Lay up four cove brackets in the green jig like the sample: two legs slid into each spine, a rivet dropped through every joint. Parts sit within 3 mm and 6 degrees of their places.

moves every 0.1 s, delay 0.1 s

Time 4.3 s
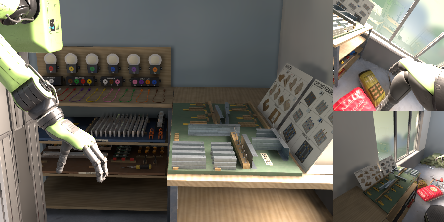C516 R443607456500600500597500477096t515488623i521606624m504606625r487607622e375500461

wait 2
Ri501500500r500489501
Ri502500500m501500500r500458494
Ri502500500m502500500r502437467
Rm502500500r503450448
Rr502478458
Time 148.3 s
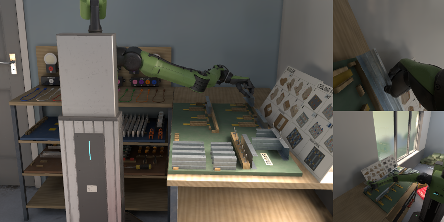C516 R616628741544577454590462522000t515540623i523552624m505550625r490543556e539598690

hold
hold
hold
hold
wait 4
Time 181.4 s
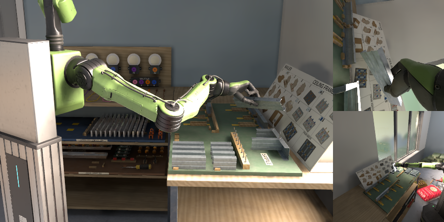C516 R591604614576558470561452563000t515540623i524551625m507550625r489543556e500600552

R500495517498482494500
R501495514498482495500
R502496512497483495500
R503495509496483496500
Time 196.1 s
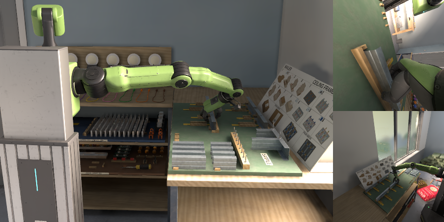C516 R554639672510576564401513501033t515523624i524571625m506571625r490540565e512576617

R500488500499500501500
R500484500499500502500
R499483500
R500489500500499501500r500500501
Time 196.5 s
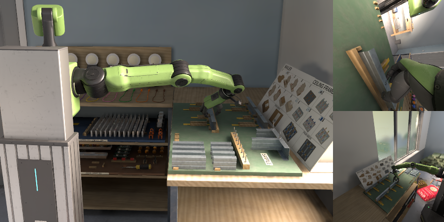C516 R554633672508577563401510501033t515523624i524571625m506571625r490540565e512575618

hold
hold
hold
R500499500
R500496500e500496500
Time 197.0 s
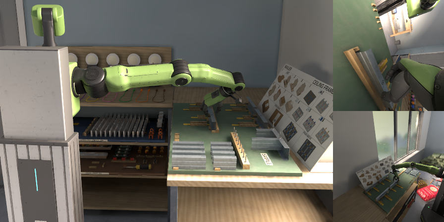C516 R554631672508577563401510500033t515523624i524571625m506571625r490540566e511574618

R500491500e500492500
R499487500e500487500
R499484500e500483500
R499481500e500480500
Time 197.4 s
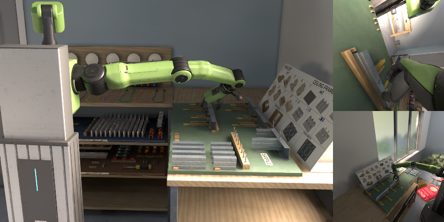C516 R554628672508577563400510500033t515523624i524571625m506571625r490540566e511571618

R500477500e500479500
R500474500e500478501
R500475500e500478501
R499477500e500478500
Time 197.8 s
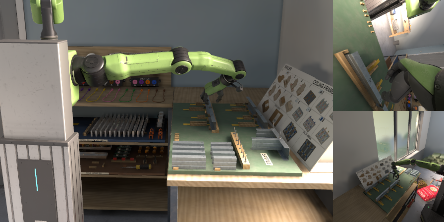C516 R554617672507577563400510500033t515523624i524571625m506571625r490540566e511562618

R499478500e500478500
R499477500e500478500
R499478500e500478500
R500478500e500478500
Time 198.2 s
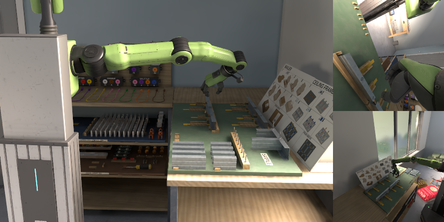C516 R554607672507577563400510499033t515523624i524571625m506571625r490540566e511552619

R500478500e500478500
R500477500e500478500
R499479500e500479500
R499478500e500479500
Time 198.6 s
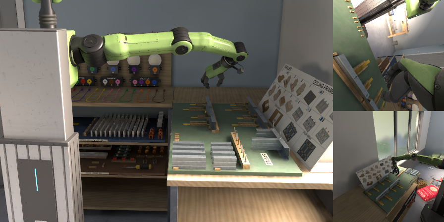C516 R554597672507577563400510500033t515523624i524571625m506571625r490540566e511542619

R499478500e500479500
R500478500e500479500
R500478500e500479500
R499479500e500479500
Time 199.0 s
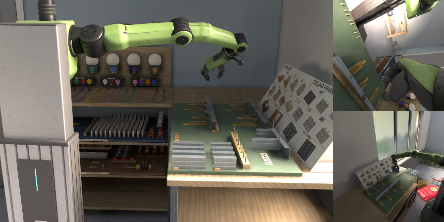C516 R554588672507577563400510500033t515523624i524571625m506571625r490540566e511533619

R499478500e500478500
R499478499e500478500
R500477499e500478500
R500478500e500478500
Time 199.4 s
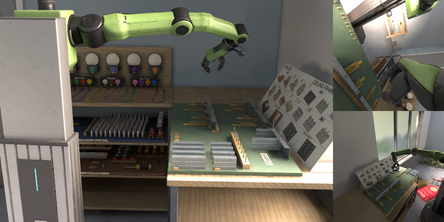C516 R554578672507577563400510499033t515523624i524571625m506571625r490540566e511523619

R499478500e500478500
R499477500e500478500
R499477500e500478500
R499477500e500478500
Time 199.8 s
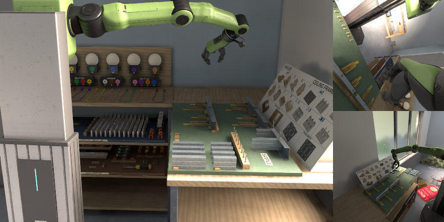C516 R554568672507577563400510500033t515523624i524571625m506571625r490540566e511514619

R499478500e500478500
R500480500e500478500
R500483500e500480499
R500487500e500484499
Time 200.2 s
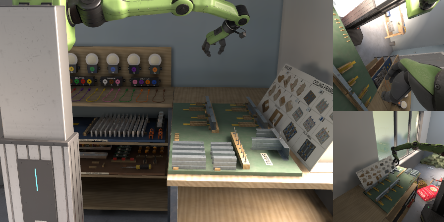C516 R554559672508577563401510500033t515523624i524571625m506571625r490540566e511504618

R500492500e500490500
R500496500e500496500
hold
hold
R501507502499504500500
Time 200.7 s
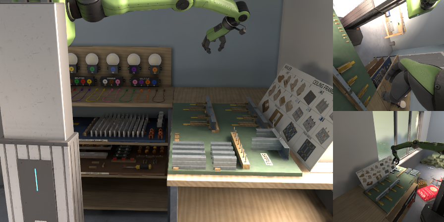C516 R554557672508577563401510500033t515523624i524571625m506571625r490540566e511499618

R502518503498507500500t500507499i499497500m500497500r500500499
R503530502497511499500t500502500i500498500
R505538502497514499500t500507499i499497500m500497499
R504541501497516499500t500498500i500501500m500501500
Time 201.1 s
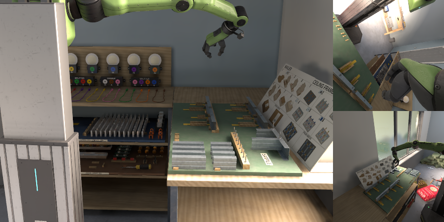C516 R555564673514579560401511509027t516527624i524569625m506569625r490540566e512501617

R503541500497516499500t500507498i500496499m500497499r500500499
R501540498496517499500t499497501i501500500m500500501r500500501
R499539497496517499500r500500501
R498537496497516499500i500502501
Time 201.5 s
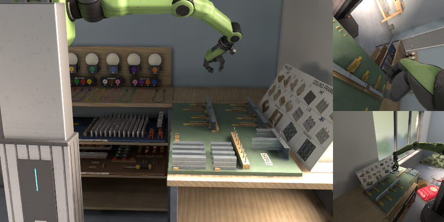C516 R557582673528582551406513532022t515530623i524566625m506567624r490540565e512506612

R497536494497516499500
R496534493497517499500
R495533491497517499500
R493532490497516499500
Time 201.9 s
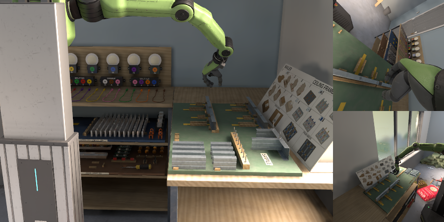C516 R556598670540583538417516554028t515526624i524568626m506568625r490540566e512510607

R492530490497516499500
R491529489497517499500
R490527487498517499500
R489525485498516499500
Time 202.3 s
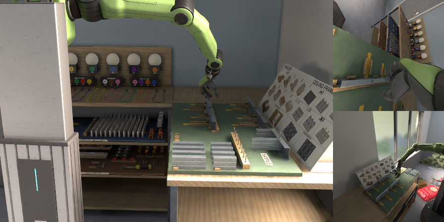C516 R553612665549584523433520572028t515526624i524568626m506568625r490540566e512513603

R488522485498516498500
R486521484497516498500
R485519483497516499500
R485517482498516499500
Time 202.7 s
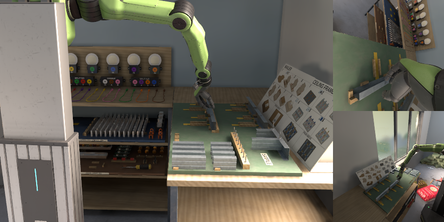C516 R548622657555583507453524585028t515526624i524568626m506568625r490540566e511517597

R485514482498516498500
R487510485499513498500
R491506489499509499500
R495503494
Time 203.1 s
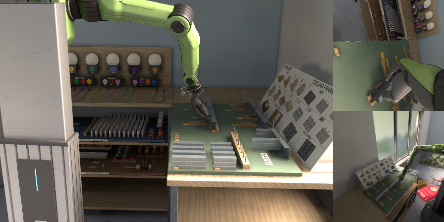C516 R542628649557582492474527593028t515526624i524568626m506568625r490540566e510521593

hold
R500500500500500500500
hold
B500500499
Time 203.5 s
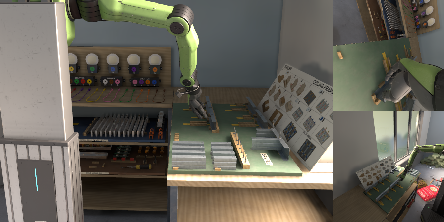C516 R541629648556582489478528594028t515526624i524568626m506568625r490540566e510521592

B500500491
B500500477
R500500499 B500500460
B500500446
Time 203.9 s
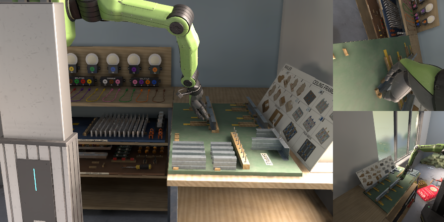C516 R543629641556582487482528594028t515526624i524568626m506568625r490540566e510521588

R500500498 B500500436
R500500498 B500500431
B500500431
B500500436
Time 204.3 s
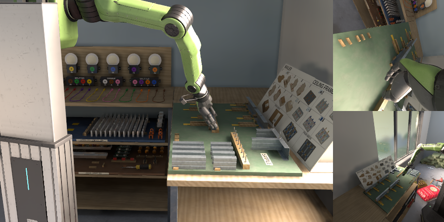C516 R549629609552582476500528596028t515526624i524568626m506568625r490540566e506521565

B500500445
B500500457
R500499501 B500500472
R500499502 B500500488
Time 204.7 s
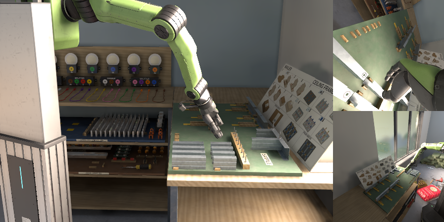C516 R549629583548582469515527595028t515526624i524568626m506568625r490540566e499521545

R499499503
R499499502
hold
hold
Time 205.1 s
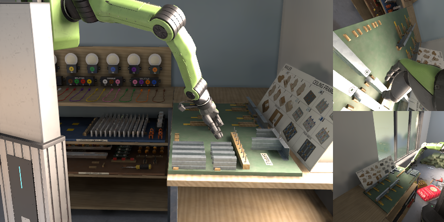C516 R548629582548582468516528595028t515526624i524568626m506568625r490540566e498521543

hold
hold
hold
hold
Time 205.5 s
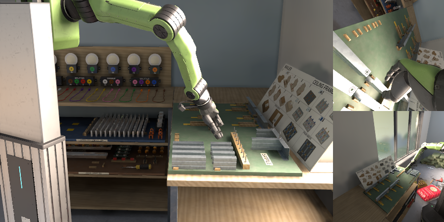C516 R548629582548582468516528595028t515526624i524568626m506568625r490540566e498521543

hold
hold
R500502497501500500500
R499506495502500500500
R499510496504500498500
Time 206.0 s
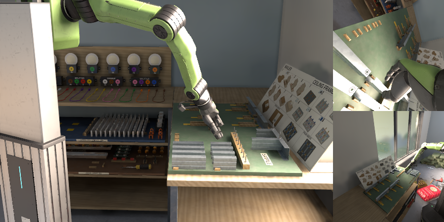C516 R548629582548582468516527595028t515526624i524568626m506568625r490540566e498521542

R499513498505500496500
R499515499504500495500
R499515500502499495500
R499513501501500496500
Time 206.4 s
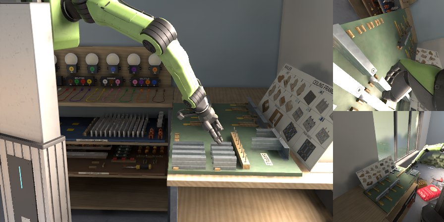C516 R548635580551581473517521596028t515526624i524568626m506568625r490540566e490533536

R499510501501500497500
R500505501
hold
R500500500
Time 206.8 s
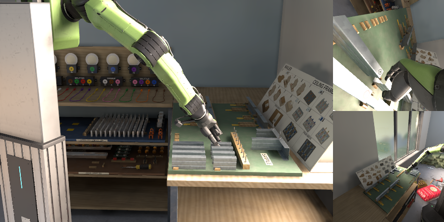C516 R548639581555579474518519597028t515526624i524568626m506568625r490540566e484541535

hold
Rt500505500i500495500m500496500
R500500499t500506500i500494500m500495500
Ri500494500m500495500
R500501498t500505500i500494500m500495500
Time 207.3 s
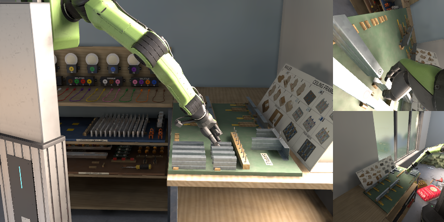C516 R548639580555579474518519597021t515529625i524565626m506565625r490540566e484541535

R499501498t500505500i500494500m500495500
R499501498t500505500i500494500m500495500
R500501498t500505500i500494500m500495500
R500501498t500505500i500494500m500495500
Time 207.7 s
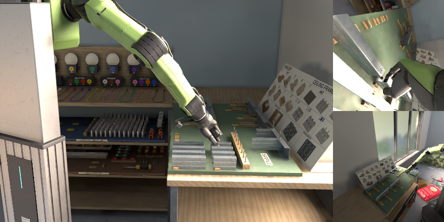C516 R548639580555579474518519597009t515535625i524557626m506559626r490540566e484541535

Rt500505500i500495500m500494500
R499500499500500500500t500506500m500494500
Rt501505498i499496498m500498498
Rt502514495i498492497m499496497r500500497
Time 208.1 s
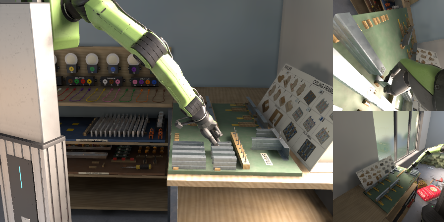C516 R548640579555580474518519597000t515538625i524553626m506553626r490540566e484541535

Rt503521491i497489495m499493495
Rt503521490m499492495r500500497
Rt503522491i496488495m500490495r500500497
Rt503521491r500500497
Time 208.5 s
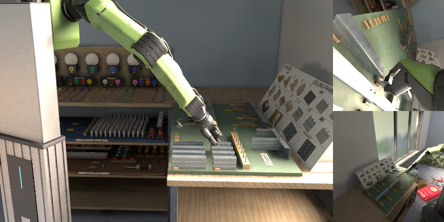C516 R548640579555580474518519597000t515540624i524551626m506553624r490540563e484541535

Rm499491496r500500497
R500500500m498492496r500501497
hold
Rr500501497
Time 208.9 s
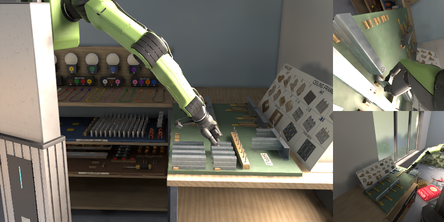C516 R548640579555580474518519597000t514540624i523551626m506552625r490540559e484541535

hold
R500499500
R500495500499500501500r500501499
R500491501498500501500
R500488501497501501500
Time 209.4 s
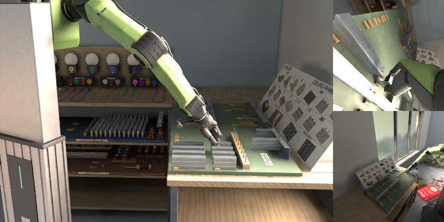C516 R548640579555580474518519597000t514540624i523551626m506552625r490541556e484540535

R500487502497501501500
R500488502497500501500
R500490501497500501500
hold
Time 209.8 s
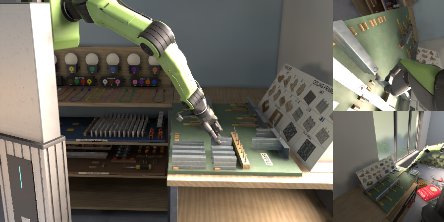C516 R548635579553579470518524595000t514540624i523551626m506552625r490542556e490532536

R500498500499501500500
R499499500
hold
hold
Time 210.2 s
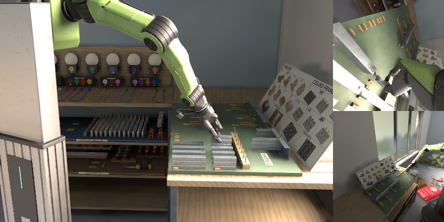C516 R548633579552579468519526595000t514540624i523551626m506552625r490542556e492529537

hold
hold
R500496500499500500500
R500492501497500500500
R500488503495501500500
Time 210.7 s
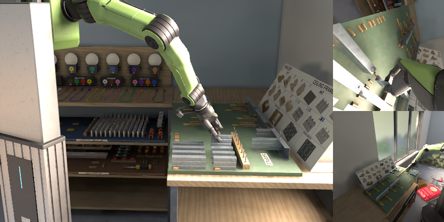C516 R548632579552579467519528594000t514540624i523551626m506552625r490542556e492528538

R500487504493502500500
R498487505493502497500
R496488505493503495500
R496490503494502495500
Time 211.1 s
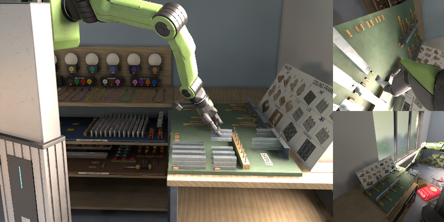C516 R548626581553574458522536591000t514540624i523551626m506552625r490542556e499519544

R497493502496501496500
R499496501498501498500
hold
hold
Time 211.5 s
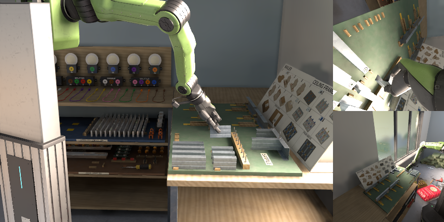C516 R547624581555569453526540588000t514540624i523551626m506552625r490542556e502516548

hold
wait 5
R500499500 B502500501
B509500504
B518500509
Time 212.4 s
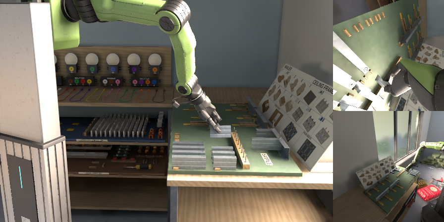C516 R547624581555569453526540588000t514540624i523551626m506552625r490542556e503516549

B528500514
B537501519
B546501524
B553501526
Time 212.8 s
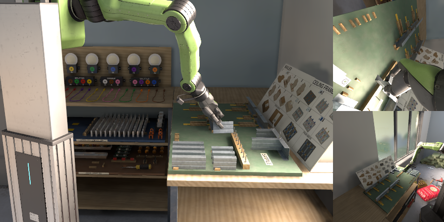C516 R553624597557569456522539589000t514540624i523551626m506552625r490542556e510516563

B558501528
B563502531
R500499502t503522491m499493497r500501500 B566502533
B569502533
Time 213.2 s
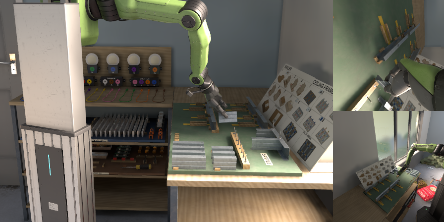C516 R564624634561569460514539591000t514540624i523551626m506552625r490542556e523516596

B569502534
B569502534
B566502533
B562502531
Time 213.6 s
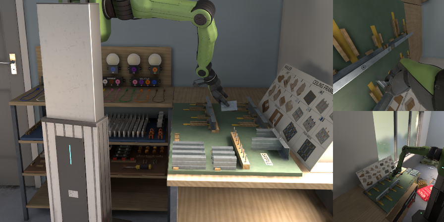C516 R573624680564569467505540592000t514540624i523551626m505552625r490543556e536516638

B557502528
B552502524
R499499498 B544501521
B536501516
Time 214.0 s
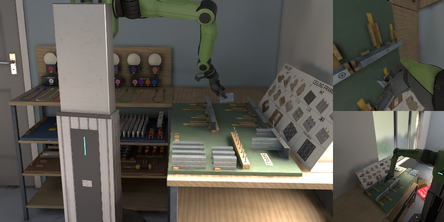C516 R576624719567569473497540592000t514540624i523551626m505552625r490543556e544516674

R499499497 B527501513
B518501508
B508501503
B502501507
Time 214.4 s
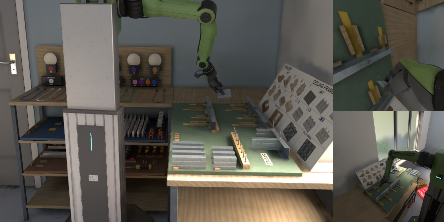C516 R576624738568569475493540591000t514540624i523551626m505552625r490543556e546516691

B499501521
B499501539
R499499503 B500501554
B500501563
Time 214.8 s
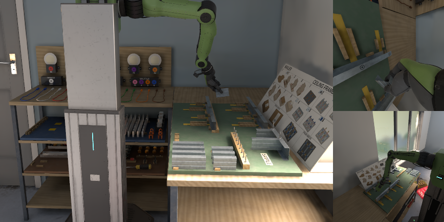C516 R574624746569569480488539591000t514540624i523551626m505552625r490543556e546516698

B500500568
B500501569
B500500565
B500501556
